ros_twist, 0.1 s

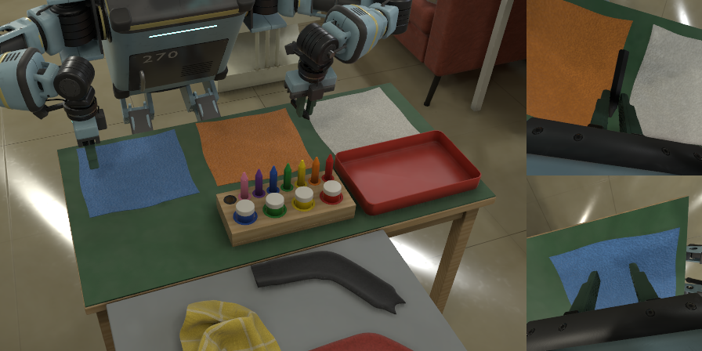R 382 -281 830, 0 0 -100, -100 2 0, 46. L 407 235 852, -20 0 -98, 0 100 0, 15. Base. Camera 1518 -304 1731, -70 27 -67, 35 94 1

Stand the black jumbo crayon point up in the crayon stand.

right_twist: {linear: {x: 0.000, y: 0.000, z: 0.000}, angular: {x: 0.00, y: 0.00, z: 0.00}}
right_gripper: {position: 0.046}
left_twist: {linear: {x: 0.063, y: -0.110, z: 0.025}, angular: {x: 0.02, y: -0.65, z: -0.04}}
left_gripper: {position: 0.010}
cmd_vel: {linear: {x: 0.000, y: 0.000}, angular: {z: 0.00}}
